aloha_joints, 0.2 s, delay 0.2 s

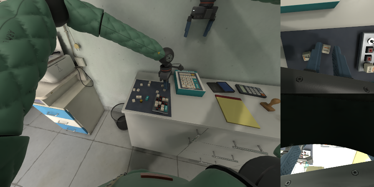R joints 131 57 -114 98 -68 98 -142, 741 -407 326, 0 0 -100, 0 -100 0, 110. L joints 115 4 -116 101 -60 54 138, 619 -246 44, -12 -17 -98, -83 56 0, 21. Torso joints 465. Camera 143 -14 467, 71 -7 -70, -11 -99 0
[1.999, 0.064, -2.022, 1.760, -1.038, 0.946, 2.405, 0.19, 2.290, 0.998, -1.988, 1.716, -1.180, 1.715, -2.475, 1.00, 0.465]

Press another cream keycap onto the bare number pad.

[1.994, 0.061, -2.024, 1.756, -1.039, 0.949, 2.400, 0.19, 2.290, 0.998, -1.988, 1.716, -1.180, 1.715, -2.475, 1.00, 0.464]
